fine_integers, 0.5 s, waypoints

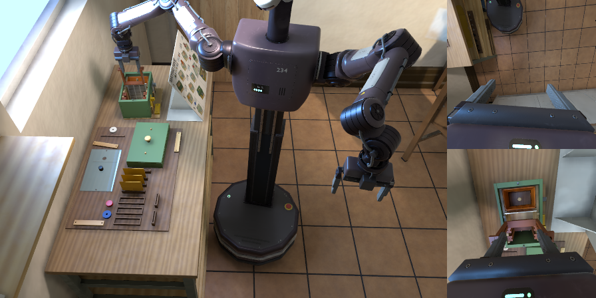R -172 -697 1101, -1 0 -100, -24 97 0, 66. L 544 285 1405, 0 0 -100, 0 100 0, 110. Base. Camera 1158 49 2266, -62 -13 -77, -21 98 -1
-17185,-69711,110084,3787,-31134,16,6600,54434,28502,140465,-4,-31396,-23,11000,0,0,0

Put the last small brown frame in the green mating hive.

-17161,-69751,106645,3924,-31149,120,6982,54440,28539,140455,-5,-31401,-18,11000,14,0,2
